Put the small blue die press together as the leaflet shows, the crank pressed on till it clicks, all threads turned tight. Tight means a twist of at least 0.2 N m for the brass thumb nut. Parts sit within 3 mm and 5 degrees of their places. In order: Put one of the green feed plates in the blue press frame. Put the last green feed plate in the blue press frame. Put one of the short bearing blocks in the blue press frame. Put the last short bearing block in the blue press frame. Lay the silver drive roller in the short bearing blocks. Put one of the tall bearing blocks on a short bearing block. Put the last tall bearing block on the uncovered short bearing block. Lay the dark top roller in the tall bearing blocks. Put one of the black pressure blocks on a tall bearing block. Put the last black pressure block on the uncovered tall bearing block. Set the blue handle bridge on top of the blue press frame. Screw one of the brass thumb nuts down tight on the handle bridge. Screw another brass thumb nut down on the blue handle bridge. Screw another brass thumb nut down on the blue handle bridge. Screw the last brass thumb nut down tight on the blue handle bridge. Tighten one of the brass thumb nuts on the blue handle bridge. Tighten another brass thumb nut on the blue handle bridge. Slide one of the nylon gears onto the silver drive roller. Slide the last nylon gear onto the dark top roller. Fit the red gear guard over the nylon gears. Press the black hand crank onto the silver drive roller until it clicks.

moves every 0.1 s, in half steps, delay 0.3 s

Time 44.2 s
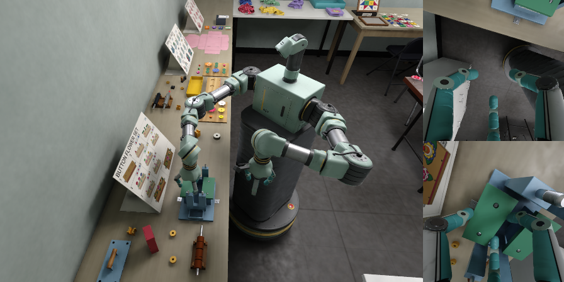C544 R477740419497600501600503491062t500452647i529518645m470520645e482679489 L546704397500600500434500575063t500540646i534480647m466480647e613652376

Rt500497500i505502500m495502500
Rt500490500i516508501m484507501
R500496503t500493500m486506501
Rt500498500
Rt500504500i505502500
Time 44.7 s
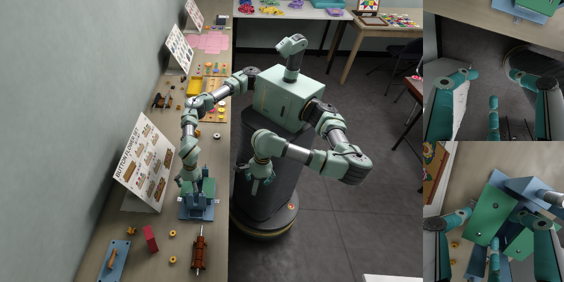C544 R477740419497600501600503491069t500448647i532520646m468521646e482679489 L546704397500600500434500575063t500540646i534480647m466480647e613652376

hold
hold
Ri501500500
R502496504
hold
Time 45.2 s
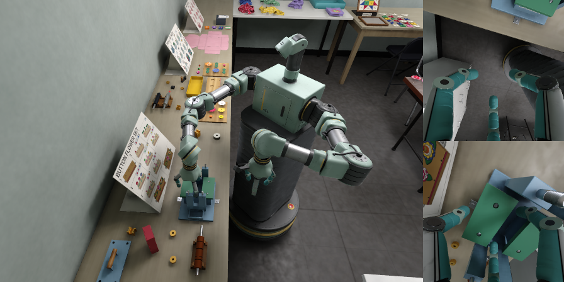C544 R477740419497600501600503491091t500446647i546527647m454527647e482679489 L546704397500600500434500575063t500540646i534480647m466480647e613652376

hold
R500492503
R500474503
R500448503
R500414506
R499388510
R498378527e491432513
R494384550
